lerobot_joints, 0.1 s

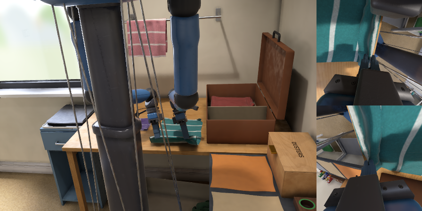R joints -28 -1 80 -8 -105 -78, 300 -136 815, -33 -33 -88, 89 20 -41, 3. L joints -28 -6 86 24 -91 -49, 268 12 815, -35 -27 -90, -89 -19 41, 11. Torso joints 811. Base. Camera -895 -507 1516, 85 37 -38, 37 -93 -8
{"right_j1.pos": -27.6, "right_j2.pos": -1.4, "right_j3.pos": 80.0, "right_j4.pos": -8.5, "right_j5.pos": -105.2, "right_j6.pos": -78.3, "right_grip.pos": 3, "left_j1.pos": -28.4, "left_j2.pos": -6.2, "left_j3.pos": 85.7, "left_j4.pos": 23.7, "left_j5.pos": -90.8, "left_j6.pos": -49.3, "left_grip.pos": 11, "t1.pos": 810.8, "forward.pos": 0.0, "left.pos": 0.0, "turn_left.pos": 0.0}

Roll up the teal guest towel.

{"right_j1.pos": -26.0, "right_j2.pos": 4.8, "right_j3.pos": 70.7, "right_j4.pos": -8.1, "right_j5.pos": -108.2, "right_j6.pos": -80.6, "right_grip.pos": 4, "left_j1.pos": -24.8, "left_j2.pos": -0.9, "left_j3.pos": 78.1, "left_j4.pos": 26.6, "left_j5.pos": -95.5, "left_j6.pos": -51.9, "left_grip.pos": 9, "t1.pos": 810.8, "forward.pos": 0.1, "left.pos": 0.0, "turn_left.pos": 0.0}
